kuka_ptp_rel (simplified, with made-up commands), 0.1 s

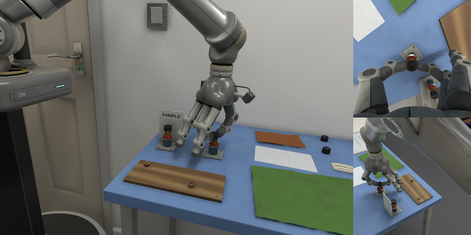R joints -43 49 -39 91 19 63 95, 638 167 56, 0 0 -100, -52 -86 0, 19, tips 0 -24 157, 30 98 175, 0 19 160, -30 101 174. Torso joints 723. Camera 745 -451 326, -32 89 -33, 93 35 4

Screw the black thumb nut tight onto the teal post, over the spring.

PTP_REL {A1 -0.73, A2 0.41, A3 -1.18, A4 0.00, A5 0.85, A6 0.64, A7 4.10}
GRIP(4.6)
